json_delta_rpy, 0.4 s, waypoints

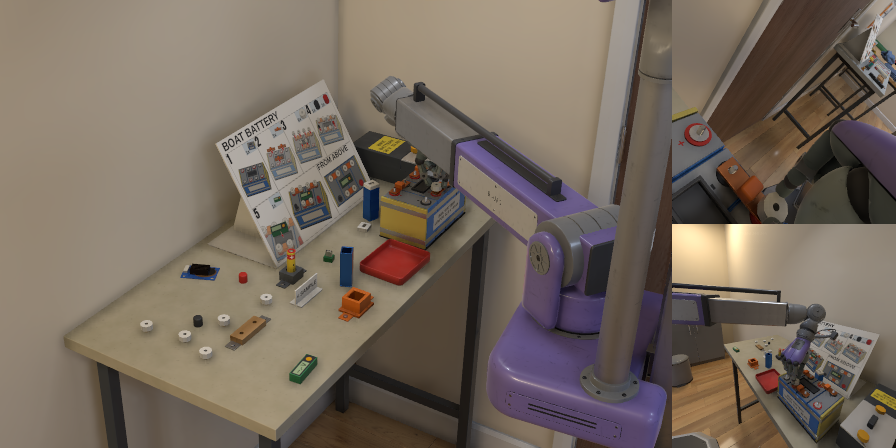R 485 -476 136, 0 0 -100, -99 -15 0, 3, tips 14 31 121, 15 66 123, 7 33 70, -8 29 64, -17 31 57. Base. Camera -219 1504 1245, 37 -78 -50, -90 -44 0

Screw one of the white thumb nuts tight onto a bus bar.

{"arm": {"rotation": {"roll": 0.3, "pitch": 0.1, "yaw": -0.5}, "grip": 0.08, "thumb": {"thumb_x": 0.0, "thumb_y": -2.9, "thumb_z": 0.1}, "index": {"index_x": 0.0, "index_y": 1.3, "index_z": 0.0}, "middle": {"middle_x": -0.1, "middle_y": -0.5, "middle_z": 0.5}, "ring": {"ring_x": -0.2, "ring_y": 0.2, "ring_z": -1.0}, "little": {"little_x": 0.4, "little_y": 0.0, "little_z": 0.5}}, "base": {"forward": 0.2, "left": -0.2, "turn_left": 0.0}}
